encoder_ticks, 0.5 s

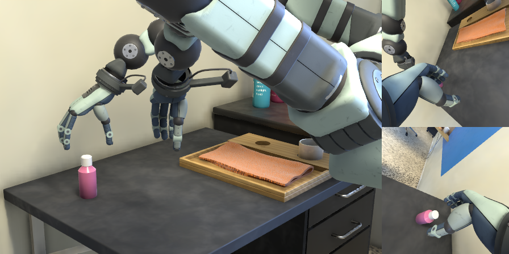R joints 121 -18 20 58 -8 -27 -20, 615 109 120, 0 -1 -100, 67 74 -1, 72, tips 12 -3 104, 18 82 105, 3 81 105, -11 82 102. L joints 149 51 47 137 39 -5 -49, 396 131 170, 1 0 -100, -70 71 0, 51, tips 13 -8 105, 18 -71 105, 3 -71 105, -10 -71 102. Torso joints 660. Base. Camera -106 898 467, 50 -82 -29, -85 -52 0
3424,1840,2270,2709,1962,1739,1825,72,12,-3,104,18,82,105,3,81,105,-11,82,102,3742,2623,2588,3607,2496,1994,1496,51,13,-8,105,18,-71,105,3,-71,105,-10,-71,102,660,0,0,2048

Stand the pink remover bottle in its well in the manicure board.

3406,1831,2268,2678,1967,1735,1827,73,12,-3,105,18,83,105,3,81,105,-11,82,102,3742,2623,2589,3607,2495,1994,1496,51,13,-8,105,18,-71,105,3,-71,106,-10,-71,102,660,0,0,2048
